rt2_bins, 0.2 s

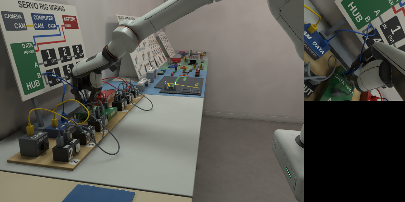R 836 -91 74, 16 -29 -94, 98 12 13, 0, tips 33 59 175, 31 87 178, 8 53 98, -14 52 85, -30 52 79. Base. Camera 402 775 344, 21 -94 -28, -98 -22 1

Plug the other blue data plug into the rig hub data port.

0 128 128 127 125 123 128 254 128 128 128 128 128 128 128 128 128 128 128 128 128 128 128 128 128 128
